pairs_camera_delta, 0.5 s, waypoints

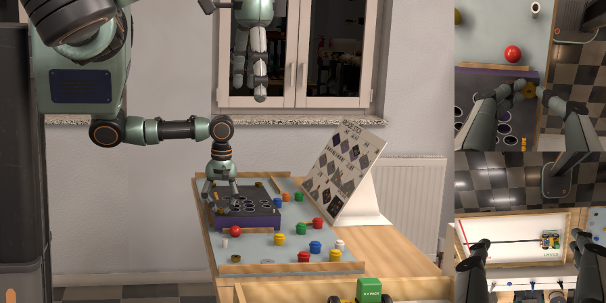R 37 -101 924, -3 97 23, -12 -23 96, 126, tips 0 -75 146, 12 74 147, -12 74 147. L -20 162 1766, -2 97 23, -99 1 -13, 14, tips 0 16 144, 12 -14 146, -12 -15 146. Base. Camera 649, 2 -97 -23

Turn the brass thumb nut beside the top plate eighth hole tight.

R: position x=+0 y=+0 z=+0 rotation rx=-0.1 ry=+0.0 rz=+0.0 | L: position x=+1 y=-1 z=+3 rotation rx=-1.2 ry=+65.4 rz=+15.7 grip=-14 thumb thumb_x=+0 thumb_y=-17 thumb_z=-8 index index_x=+0 index_y=+13 index_z=-5 middle middle_x=+0 middle_y=+14 middle_z=-5 | base forward=+0 left=+0 turn_left=+0.0
